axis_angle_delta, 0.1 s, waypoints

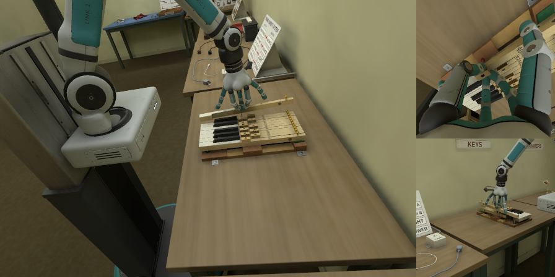R 471 197 100, 10 1 -99, -1 -100 -1, 8, tips 0 -12 146, 89 -29 145, 6 10 145, -6 10 146, -95 -31 143. Base. Camera 426 -535 537, -12 78 -61, 98 1 -17

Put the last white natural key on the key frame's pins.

position: -0.2 -0.1 -0.7; rotation: 0.22 -0.98 0.02 3.1; gripper: 1.7; thumb: 0.0 3.1 -2.5; index: 0.1 0.0 0.0; middle: -0.9 -2.5 -1.8; ring: 0.9 -2.6 -1.8; little: -0.6 -0.2 -0.4
base: 0.0 0.0 0.0
